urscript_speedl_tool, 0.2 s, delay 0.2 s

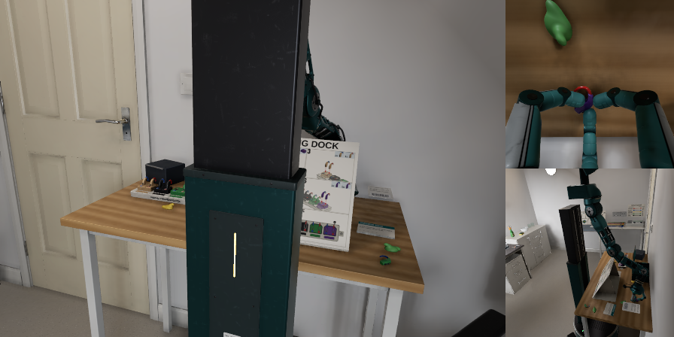R 320 428 1151, -1 100 0, -68 -1 73, 14, tips 0 -16 136, 12 7 135, -13 8 136. Base. Camera 446, 1 27 96, 100 -3 0

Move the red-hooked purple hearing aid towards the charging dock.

speedl(in_tool([-0.016, -0.031, -0.067, -0.55, 0.14, 1.03]), a=5)
rq_move(255)
set_thumb([0.000, 0.000, 0.000])
set_index([0.000, 0.000, 0.000])
set_middle([0.000, 0.000, 0.000])
set_base([0.000, 0.000, 0.00])
